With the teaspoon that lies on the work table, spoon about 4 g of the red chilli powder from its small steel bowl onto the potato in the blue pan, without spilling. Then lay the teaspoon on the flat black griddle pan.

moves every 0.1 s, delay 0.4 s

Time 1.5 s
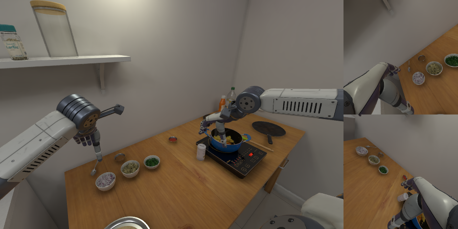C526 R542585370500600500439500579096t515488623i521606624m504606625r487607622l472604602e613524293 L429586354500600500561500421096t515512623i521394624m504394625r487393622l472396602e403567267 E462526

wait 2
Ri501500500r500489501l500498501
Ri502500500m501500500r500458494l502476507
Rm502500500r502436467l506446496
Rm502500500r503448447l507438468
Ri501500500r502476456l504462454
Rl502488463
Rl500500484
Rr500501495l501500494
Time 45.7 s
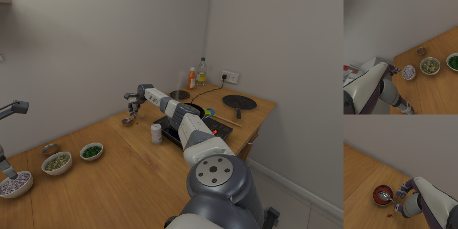C533 R440624438487598489434500575020t515529624i524564626m506564625r490540566l479539560e514578363 L384583311500600500589500454096t515512623i521394624m504394625r487393622l472396602e397565222 E437533

R500512500
R500508500
hold
hold
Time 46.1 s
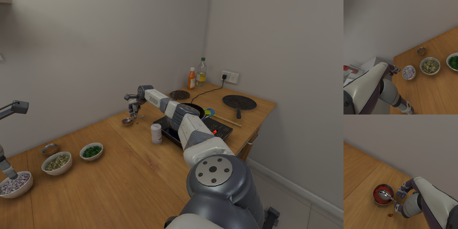C533 R440627438487598488434500576020t515529624i524564626m506564625r490540566l479539560e514579362 L384583312500600500589500454096t515512623i521394624m504394625r487393622l472396602e397565222 E437533

Rt500505500i500494500m500495500
hold
Rt500505500i500494500m500495500
Rt500505500i500494500m500495500
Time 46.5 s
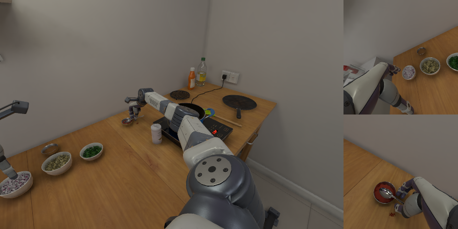C533 R440630438487598488434500576020t515529624i524564626m506564625r490540566l479539560e514580362 L384583311500600500589500454096t515512623i521394624m504394625r487393622l472396602e397565222 E437533

Rt500504500i500494500m500495500
Rt500504500i500493500m500495500
Rt500505500m500495500
Rt500502500i499497499m500499500
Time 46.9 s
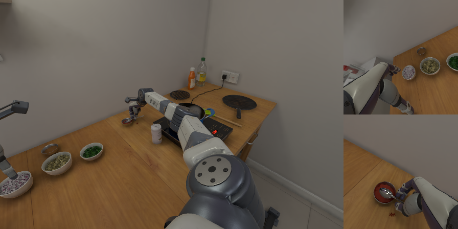C533 R440629438487598489434500576010t515534624i524558626m506559625r490540566l479539560e514580362 L384583311500600500589500454096t515512623i521394624m504394625r487393622l472396602e397565222 E437533

Rt500507497i499496498m500498498r500500499l500500499
Rt501510496i499496498m500497497r500500497l501500497
Ri500499499
Rr500500497l501501497
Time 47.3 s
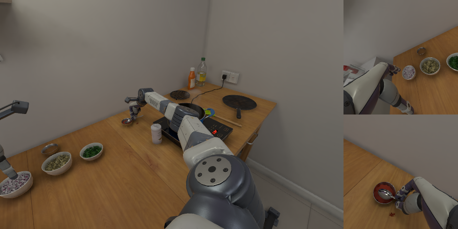C533 R440629438487598489434500576003t515536625i525553627m506554626r490540566l479539560e514580362 L384583311500600500589500454096t515512623i521394624m504394625r487393622l472396602e397565222 E437533

Rr500500497l501500497
hold
Rt503507498i500499499m500498499r500500497l500500498
Rt502505499m500498500r500501497l500500498
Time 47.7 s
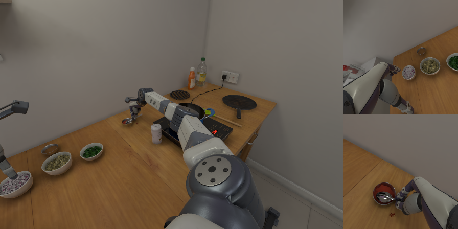C533 R440629438487598489434500576000t514537624i524550625m507554624r490540563l479539557e514580362 L384583311500600500589500454096t515512623i521394624m504394625r487393622l472396602e397565222 E437533

Rt502506499l500501498
Rr500501498
Rt502507498i499499499m499498499r500501498l500501499
hold
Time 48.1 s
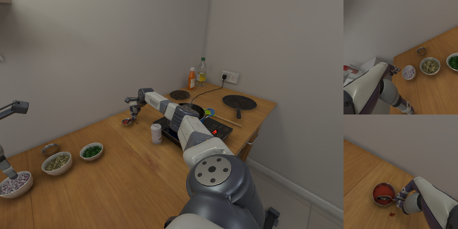C533 R440629438487598489434500576000t515541623i523548625m506552624r490540560l479539554e514580362 L384583311500600500589500454096t515512623i521394624m504394625r487393622l472396602e397565222 E437533

hold
Rt502507498m500497500r499501499l500501499
hold
hold
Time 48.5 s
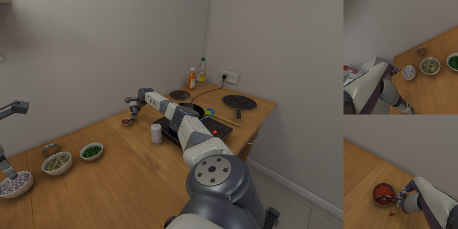C533 R440629438487598489434500576000t514541624i523548625m506552624r490541557l479540552e514580362 L384583311500600500589500454096t515512623i521394624m504394625r487393622l472396602e397565222 E437533

hold
hold
hold
hold
